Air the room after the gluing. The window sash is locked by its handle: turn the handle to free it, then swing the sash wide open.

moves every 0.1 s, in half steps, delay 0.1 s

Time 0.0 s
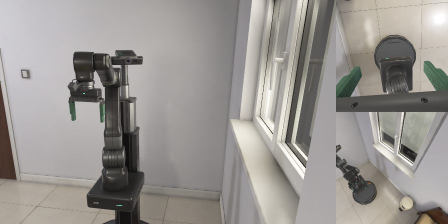C516 R423578493500600499401500514110e429547581

hold
R500496500
R500488500e500488500
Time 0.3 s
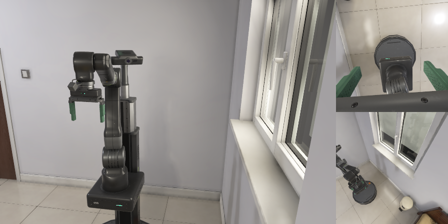C516 R423578493500600499401500514110e429547581

R500478500e500476500
R500468500e500466500
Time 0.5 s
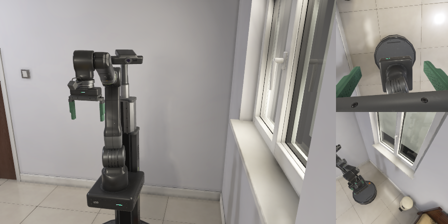C516 R423575493500600499401500514110e429544581

R500460500e500462500
R500450500e500458497
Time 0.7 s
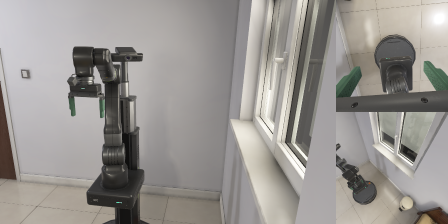C516 R423571493500600499401500514110e429540581

R500448500e500458497
R500454500e501458499
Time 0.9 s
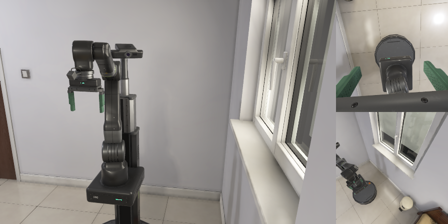C516 R423565493500600499401500514110e429536580

R500460500e500458500
R500460500e500458500
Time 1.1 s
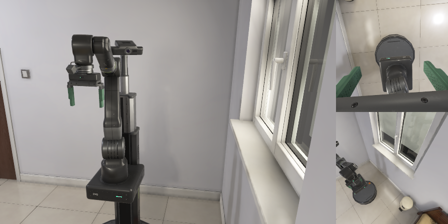C516 R423561493500600499401500514110e429531580

R500458500e500458500
R500460500e500458500
